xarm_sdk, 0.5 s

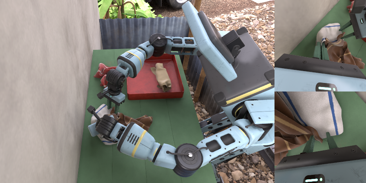R 670 -28 17, 14 13 -98, 75 -66 2, 40. L 727 133 106, 30 -57 -76, -89 -46 0, 2. Base. Camera 583 736 974, -4 -68 -73, -100 6 0
right.set_servo_cartesian([669.7, -28.1, 16.7, 178.9, -11.1, 49.0])
right.set_gripper_position(307)
left.set_servo_cartesian([727.4, 132.5, 105.5, 179.8, -40.2, -62.2])
left.set_gripper_position(15)
base.move(0.0, 0.0, 0.0)

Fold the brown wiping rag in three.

right.set_servo_cartesian([672.5, -26.9, 14.6, 180.6, -10.8, 54.6])
left.set_servo_cartesian([727.7, 132.6, 105.3, 179.8, -40.2, -62.1])
left.set_gripper_position(23)
base.move(-0.1, 0.0, 0.0)
